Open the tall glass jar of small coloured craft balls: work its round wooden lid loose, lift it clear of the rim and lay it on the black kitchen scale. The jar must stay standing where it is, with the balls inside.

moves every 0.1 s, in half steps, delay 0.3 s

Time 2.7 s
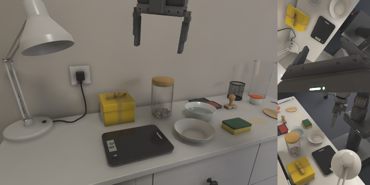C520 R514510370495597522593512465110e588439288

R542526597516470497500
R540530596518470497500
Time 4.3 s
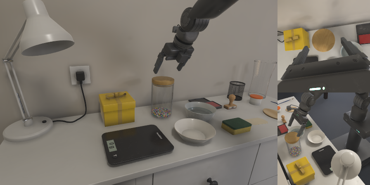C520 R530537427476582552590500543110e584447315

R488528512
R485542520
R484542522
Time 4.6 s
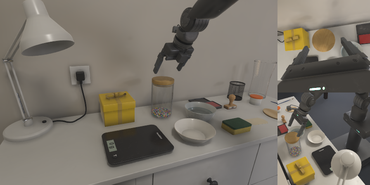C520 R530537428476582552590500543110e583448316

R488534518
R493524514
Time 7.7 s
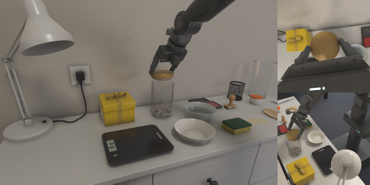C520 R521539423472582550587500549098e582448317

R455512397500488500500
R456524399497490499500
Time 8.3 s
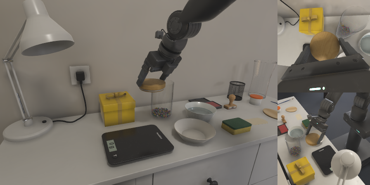C520 R508544394467582546581500558098e581443302

R480596454498490501500
R486596469498488501500
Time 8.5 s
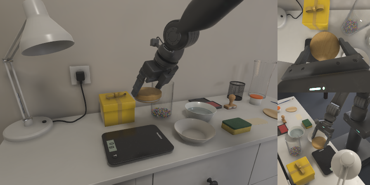C520 R504552386465582545578500562098e579443300

R493588483500488500500
R496574491500490500500
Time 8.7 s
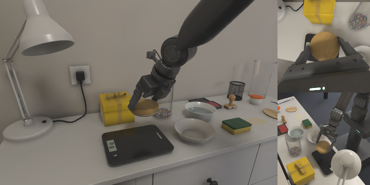C520 R501565380462582543576500566098e574445302

R498554494500492500500
R501538497
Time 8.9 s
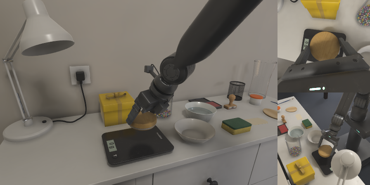C520 R501572379461582542573500568098e569448306

R502524499
R500514500
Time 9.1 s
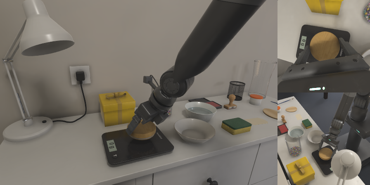C520 R500579378459582540571500571098e566451310

R500504500
R500502500
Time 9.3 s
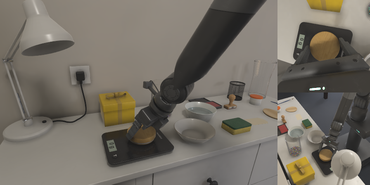C520 R501581378460582540571500571098e564452311

hold
hold
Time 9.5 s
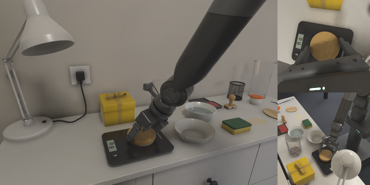C520 R500582378460582540571500571098e564452312

R500500500500500500512
hold
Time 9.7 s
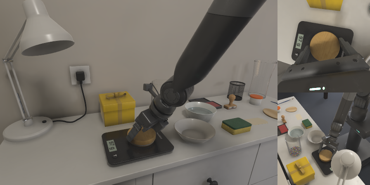C520 R501582378459582541571500571098e564452312

hold
hold
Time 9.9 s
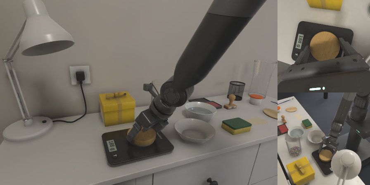C520 R501582378459582541571500571098e564452312

hold
hold
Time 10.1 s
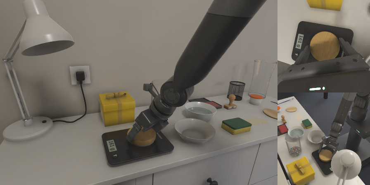C520 R501582378459582541571500571098e564452312

R501488497
R504466494
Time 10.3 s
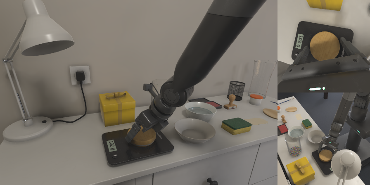C520 R501582378459582541571500571110e563452312

R510444489
R519426483
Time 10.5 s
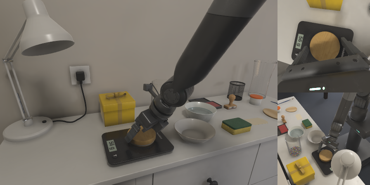C520 R501581378459582541571500571110e564452311

R525420478
R526424474
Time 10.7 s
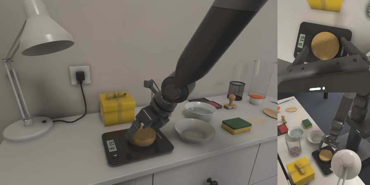C520 R502574376459582541571500571110e568449308

R523438477
R518450481
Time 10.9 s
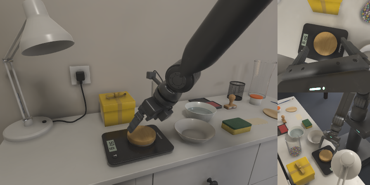C520 R505565373459582541571500571110e576445303

R512468488
hold
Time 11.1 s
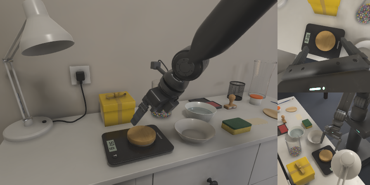C520 R507560372459582541571500571110e582442298

R502498499
hold
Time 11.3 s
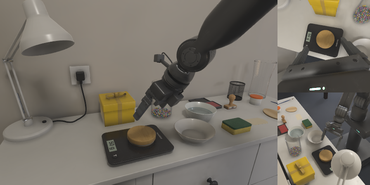C520 R508556370459582541571500571110e586441296

hold
hold
